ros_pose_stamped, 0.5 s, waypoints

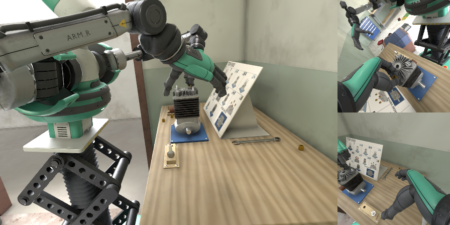R 419 -205 251, -8 57 -82, 99 15 1, 96, tips 15 -17 120, 21 111 121, 4 111 122, -13 112 119, -28 109 99. L 450 129 212, 1 1 -100, 37 93 1, 5, tips 17 -38 124, 23 -57 124, 7 -58 125, -10 -42 56, -22 -42 51. Base. Camera 374 -680 347, -4 95 -30, 100 1 -9
right_pose: {position: {x: 0.4193, y: -0.2050, z: 0.2507}, orientation: {x: -0.623, y: -0.722, z: -0.198, w: 0.226}}
right_gripper: {position: 0.0960}
right_thumb: {thumb_x: 0.0153, thumb_y: -0.0173, thumb_z: 0.1202}
right_index: {index_x: 0.0209, index_y: 0.1109, index_z: 0.1212}
right_middle: {middle_x: 0.0039, middle_y: 0.1114, middle_z: 0.1224}
right_ring: {ring_x: -0.0131, ring_y: 0.1116, ring_z: 0.1188}
right_little: {little_x: -0.0278, little_y: 0.1092, little_z: 0.0987}
left_pose: {position: {x: 0.4504, y: 0.1293, z: 0.2120}, orientation: {x: 0.190, y: 0.982, z: 0.003, w: 0.003}}
left_gripper: {position: 0.0049}
left_thumb: {thumb_x: 0.0169, thumb_y: -0.0375, thumb_z: 0.1237}
left_index: {index_x: 0.0230, index_y: -0.0567, index_z: 0.1241}
left_middle: {middle_x: 0.0065, middle_y: -0.0582, middle_z: 0.1248}
left_ring: {ring_x: -0.0098, ring_y: -0.0421, ring_z: 0.0560}
left_little: {little_x: -0.0217, little_y: -0.0418, little_z: 0.0509}
base: {forward: 0.0000, left: 0.0000, turn_left: 0.000}

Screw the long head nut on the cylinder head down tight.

right_pose: {position: {x: 0.4198, y: -0.2056, z: 0.2507}, orientation: {x: -0.623, y: -0.722, z: -0.198, w: 0.226}}
right_thumb: {thumb_x: 0.0152, thumb_y: -0.0175, thumb_z: 0.1199}
right_index: {index_x: 0.0211, index_y: 0.1115, index_z: 0.1207}
right_middle: {middle_x: 0.0042, middle_y: 0.1108, middle_z: 0.1231}
right_little: {little_x: -0.0280, little_y: 0.1096, little_z: 0.0993}
left_pose: {position: {x: 0.4514, y: 0.1262, z: 0.2133}, orientation: {x: 0.291, y: 0.957, z: -0.001, w: 0.000}}
left_gripper: {position: 0.0060}
left_thumb: {thumb_x: 0.0164, thumb_y: -0.0367, thumb_z: 0.1237}
left_index: {index_x: 0.0230, index_y: -0.0578, index_z: 0.1241}
left_middle: {middle_x: 0.0068, middle_y: -0.0592, middle_z: 0.1249}
left_ring: {ring_x: -0.0104, ring_y: -0.0421, ring_z: 0.0556}
left_little: {little_x: -0.0212, little_y: -0.0413, little_z: 0.0511}
base: {forward: 0.0001, left: 0.0001, turn_left: 0.000}
